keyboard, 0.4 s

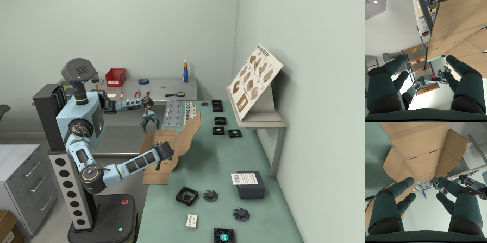R -129 765 1034, -15 61 78, -94 -32 7, 44, tips 18 -30 130, 19 30 131, -19 30 131, -19 -30 131. L -238 845 1413, 14 49 -86, 94 -33 -3, 75, tips 19 46 131, 19 -45 131, -19 -46 131, -19 46 131. Base. Camera 1698, -1 49 87, 100 3 0

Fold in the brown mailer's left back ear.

R> a17 f43 w69 k30 q8 l9 L> d24 f7 w12 i12 q2 j10
